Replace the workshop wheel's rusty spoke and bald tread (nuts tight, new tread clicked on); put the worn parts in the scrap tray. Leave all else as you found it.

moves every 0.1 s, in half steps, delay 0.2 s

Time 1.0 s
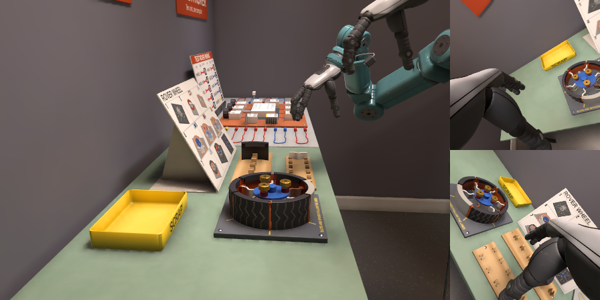C516 R562553517500600500403500477096t515488623i521606624m504606625e616554567 L566513423500600500597500523096t515512623i521394624m504394625e618481362

hold
R500502500 L500502500
Re508498499 Le502496499
Re515492500 Le502492499
Re521488500 L500500500e504488499
R500502500e525486498 Le504486499
Re529482499 Le506482498
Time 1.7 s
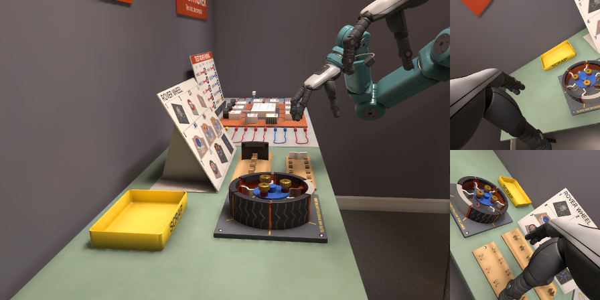C516 R562553517500600500403500477096t515488623i521606624m504606625e618552567 L566513423500600500597500523096t515512623i521394624m504394625e618480362

Re533478498 Le506480498
Re533476498 Le506478498
Re531476498 Le506478498
Re528476497 Le506480498
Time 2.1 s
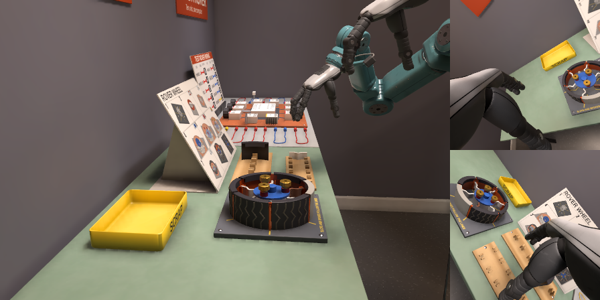C516 R562553517500600500403500477096t515488623i521606624m504606625e623549566 L566513423500600500597500523096t515512623i521394624m504394625e619477362

R500500500e527476498 Le506480498
Re522478497 L500500500e504482499
Re518482496 L500498500e504486499
R500498500 Le503488501
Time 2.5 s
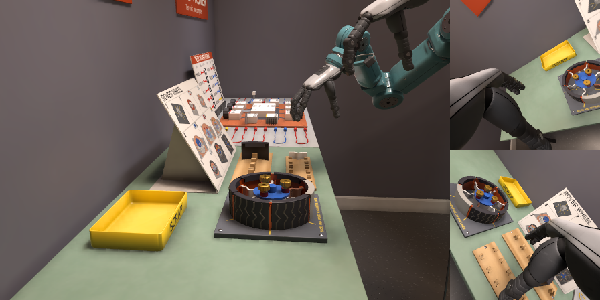C516 R562553517500600500403500477096t515488623i521606624m504606625e630543566 L566513423500600500597500523096t515512623i521394624m504394625e620471362

Re506492498 Le502492499
hold
hold
hold
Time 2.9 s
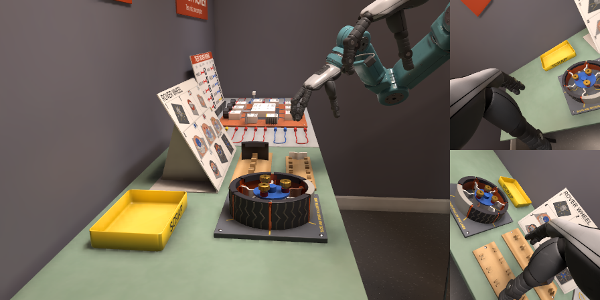C516 R562553516500600500403500477096t515488623i521606624m504606625e631541566 L566513423500600500597500523096t515512623i521394624m504394625e621470362

hold
hold
B506500494
B518500481
B532499467
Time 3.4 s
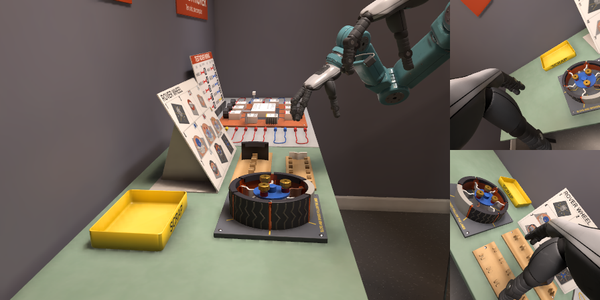C516 R562553517500600500403500477096t515488623i521606624m504606625e631541566 L566513423500600500597500523096t515512623i521394624m504394625e619470362

B544498454
B553497445
B558497440
B558497439
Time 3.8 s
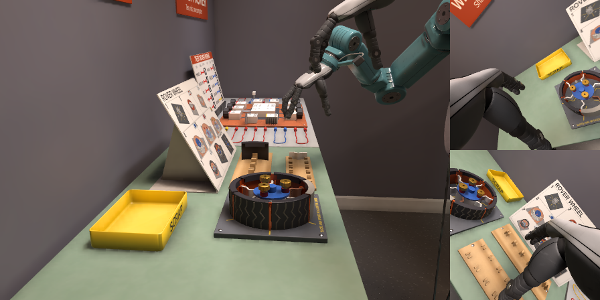C516 R556553525500600500401500486096t515488623i521606624m504606625e629541568 L551513432500600500599500514096t515512623i521394624m504394625e599470365

B555497442
B548498450
B537499461
B524499474
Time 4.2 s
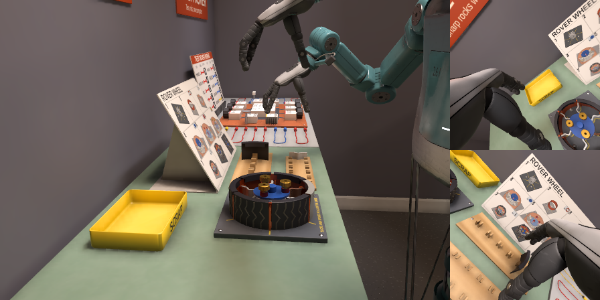C516 R544553544500600500400500504096t515488623i521606624m504606625e625541572 L522513453500600500600500496096t515512623i521394624m504394625e558470379

B510499489
hold
hold
hold
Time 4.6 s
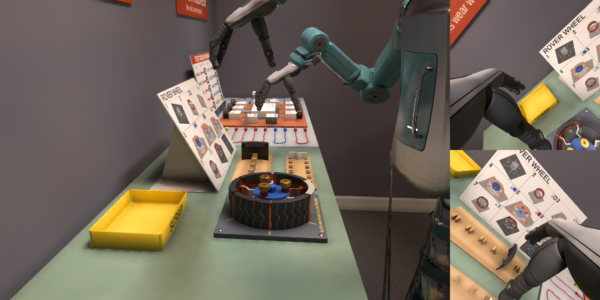C516 R540553554500600500401500513096t515488623i521606624m504606625e623541575 L511513465501600500599499487096t515512623i521394624m504394625e540470388

hold
hold
hold
hold
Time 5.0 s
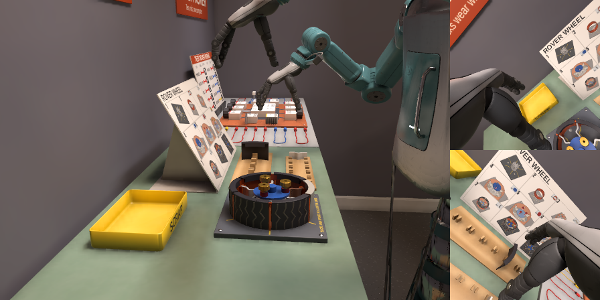C516 R541553553500600500401500513096t515488623i521606624m504606625e623541574 L512513464500600500599500487096t515512623i521394624m504394625e541470388

hold
Li501500500m501500500
Li502500500
Li502500500m502500500
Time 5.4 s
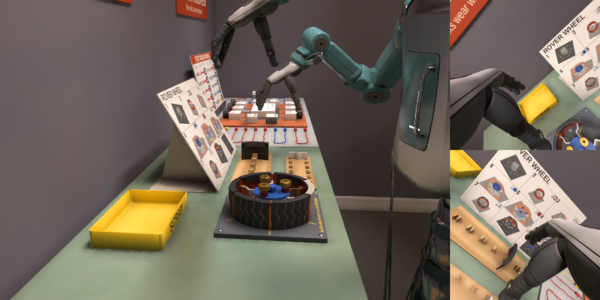C516 R541553553500600500401500513096t515488623i521606624m504606625e623541574 L512513464500600500599500487096t515512623i521394624m504394625e541470388

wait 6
Ri501500500m501500500
Ri502500500
Ri502500500m502500500
hold
hold
hold
hold
R512516511500486500500t500502501i501495501m500498500 L508520498500526500500t500498501i501505501m500502500
R526534521500472500500t500507501i501489501m500492500 L515542495500552500500t500493501i501511501m500508500
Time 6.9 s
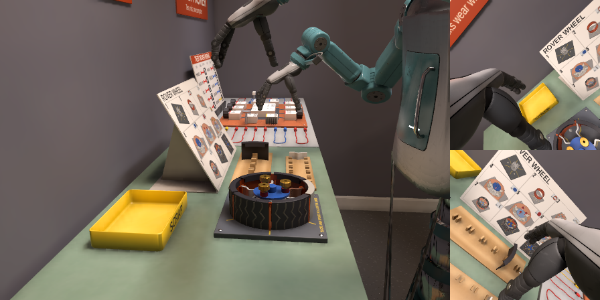C516 R541553553500600500401500513096t515488623i523606624m506606625e623541575 L512513464500600500599500487096t515512623i523394624m506394625e541470388

R539554530500458500500t500512501i500486501m500488500 L522554491500570500500t500488501i500514501m500512500
R542566533500452500500t500513501i500488500m500488500 L524558490500576500500t500487501i500512500m500512500
R537564530500466500500i500489500m500488500 L524560490500580500500i500511500m500512500e512550439
R526550523500484500500t500505499i500489500m500488500 L522562491500582500500t500495499i500511500m500512500e513546450
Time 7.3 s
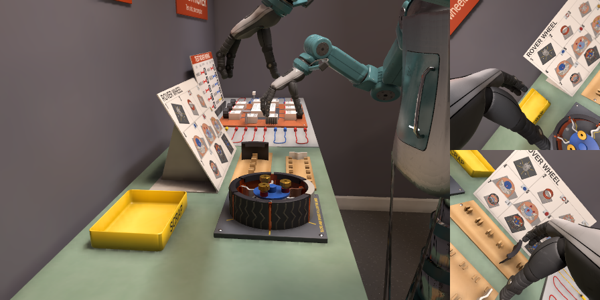C516 R546559557500600500400500494089t515493624i524595626m506599625e634540576 L514520463500600500590500457088t515507624i524405626m506401625e541476379

R514528512t500503498i500489500m500488500 L522562491502582499500t500497498i500512500m500512500e512542460
Rt500508499i500489500m500488500 L522560491502582499500t500492499i500511500m500512500
R500502500t500510500i500488500m500488500 L522560491500582500500t500490500i500505500m500512500
Rt500511500i500489500m500488500 L520562489500582500500t500489500i500506500m500505500
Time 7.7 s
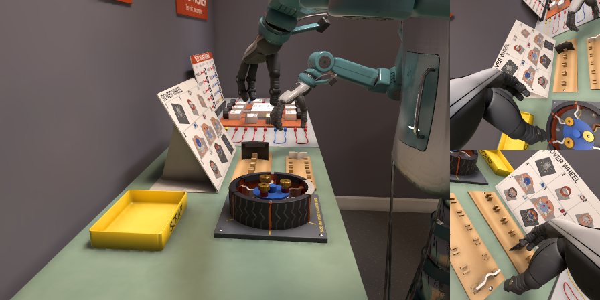C516 R552570562500600500402500478063t515504625i524580626m506584625e644539574 L519533462500600500551500414063t515496625i524420626m506416625e543486369

Rt500511500i500494500m500493500 L520562491500582500500t500489500m500505500
Rt500511500i500497500m500495500 L523562493500584500500t500501500i500502500m500501500
Rt500511500m500497500 L523562493500584500500t501488498i499508498m500509498
Rt501511498i499493498m500493498 L521562493500584500500t500498500i500501500m500502500
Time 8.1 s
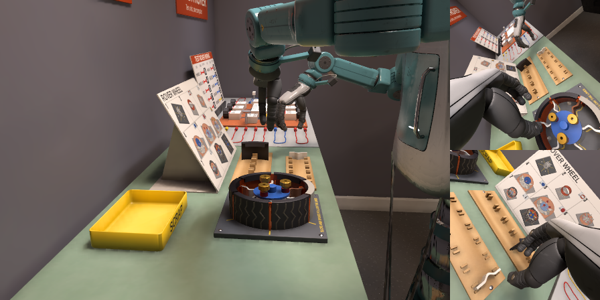C516 R552570562500600500402500478037t515517625i524567626m506570625e644539574 L524546460500600500494500400041t515484625i524428626m506426625e544496368

Rt500501500i500499500m500499500 L520562491500582500500t500495500i500499500e490536554
Rt500504499i500498499m500498499 L520560491501578502500t500487498i500504499m500504499e491526556
Rt501519494i499492498m500492497 L518558492499554503500t499499500i500498500m500498500
Rt499500500i500502500m500501500 L517554495498528501500
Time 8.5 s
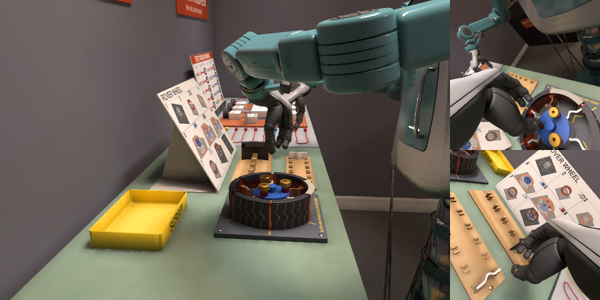C516 R552570562500600500402500478021t516528624i523563625m506564624e644539574 L529559458501600500439501421033t516479624i524431625m506431625e542506378

L510532497m500496501
Rm500506502
hold
hold
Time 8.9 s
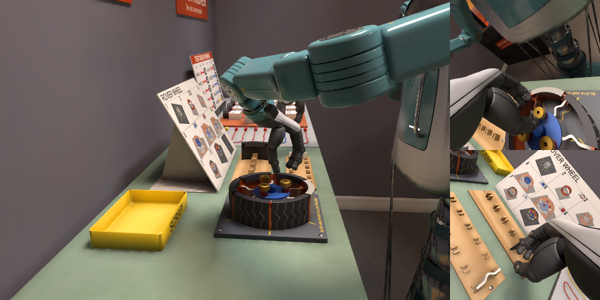C516 R552570562500600500402500478017t515532623i523564625m506564624e644539574 L532569457501600500420501440032t515476624i524429625m506429625e542511383

L500506500500528500500t501497500i500501500m500501500
L500510500500558500500t501487497i500505499m500506498
L503512503500570500500t501497500i500501500m500502500
R501500502 L503510503501572502500t501488497i499506499m500506498e492492568
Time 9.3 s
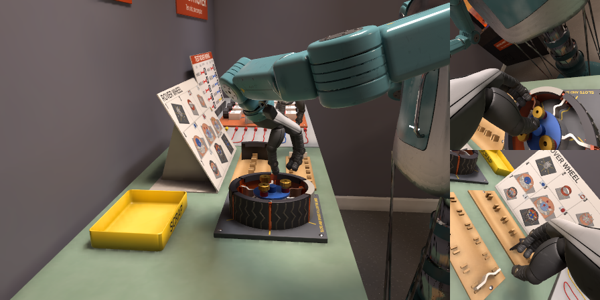C516 R552570562500600500402500478024t515527624i524566625m506566625e644539574 L532570457500600500416500446033t515477624i524429625m506429625e541511385

L503510501501572502500t500506502i500499501m500498501e494490567
L500510500500570500500e497494564
L501514502498562501500t499508502e503498554
L501516502498550501500e503500543
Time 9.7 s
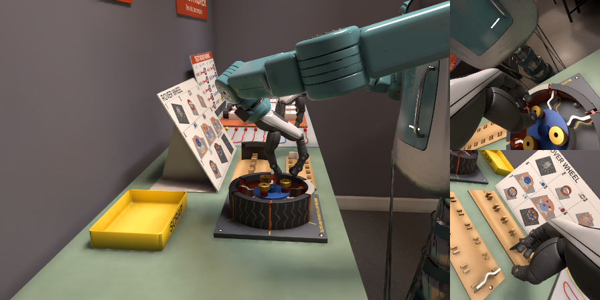C516 R552570562500600500402500478024t515527624i524566625m506566625e644539574 L533572457500600501400500501022t516470623i523433625m506433624e540510402

L500520500500528500500e504504526
L500524500500510500500
L500516500
hold
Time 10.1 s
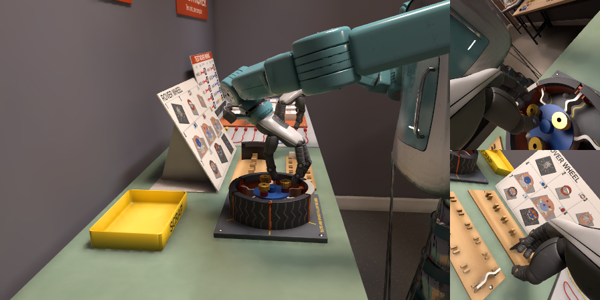C516 R552570562500600500402500478024t515527624i524566625m506566625e644539574 L533576457501600500405500530029t515475625i524431626m506431625e540511408

hold
L500502500500498500500t500495500i500504500m500502500
L500502500500496500500t500493500i500506500m500508500
L500504500500494500500i500506500m500505500
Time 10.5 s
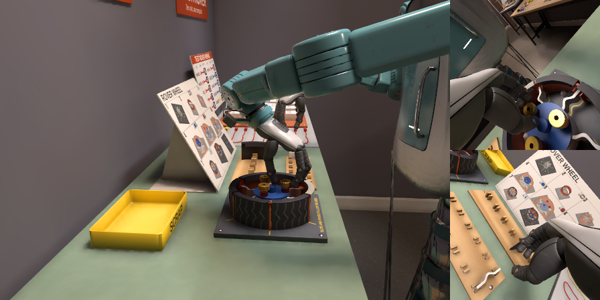C516 R552570562500600500402500478024t515527624i524566625m506566625e644539574 L533577457500600500405500531029t515475625i524431626m506431625e541511409

L502504499500488500500t500494500i500506500m500505500
L502504499500452500500t500497499i500503499m500501499
L499504498500414500500t501489497i499505498m500505498
L499504498500392500500t503482494i498509497m500508497e504514406
